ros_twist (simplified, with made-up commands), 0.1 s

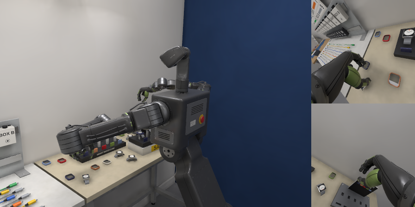R 538 -310 286, 37 0 -93, 93 0 37, 16, tips 15 31 125, 24 62 125, 6 62 125, -10 40 66, -22 39 59. L 408 289 100, 1 0 -100, -68 -73 -1, 46, tips 15 -16 124, 24 -77 125, 6 -78 125, -10 -40 66, -21 -39 60. Base. Camera -532 947 657, 58 -78 -23, -80 -60 3

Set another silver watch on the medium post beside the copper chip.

right_twist: {linear: {x: 0.000, y: 0.000, z: 0.000}, angular: {x: 0.00, y: 0.00, z: 0.00}}
right_gripper: {position: 0.016}
right_thumb: {thumb_x: 0.000, thumb_y: 0.000, thumb_z: 0.000}
right_index: {index_x: 0.000, index_y: 0.000, index_z: 0.000}
right_middle: {middle_x: 0.000, middle_y: 0.000, middle_z: 0.000}
right_ring: {ring_x: 0.000, ring_y: 0.000, ring_z: 0.000}
right_little: {little_x: 0.000, little_y: 0.000, little_z: 0.000}
left_twist: {linear: {x: -0.122, y: 0.063, z: -0.061}, angular: {x: 0.02, y: -0.02, z: 0.53}}
left_gripper: {position: 0.046}
left_thumb: {thumb_x: 0.000, thumb_y: 0.000, thumb_z: 0.000}
left_index: {index_x: 0.000, index_y: 0.000, index_z: 0.000}
left_middle: {middle_x: 0.000, middle_y: 0.000, middle_z: 0.000}
left_ring: {ring_x: 0.000, ring_y: 0.000, ring_z: 0.000}
left_little: {little_x: 0.000, little_y: 0.000, little_z: 0.000}
cmd_vel: {linear: {x: 0.000, y: 0.000}, angular: {z: 0.00}}
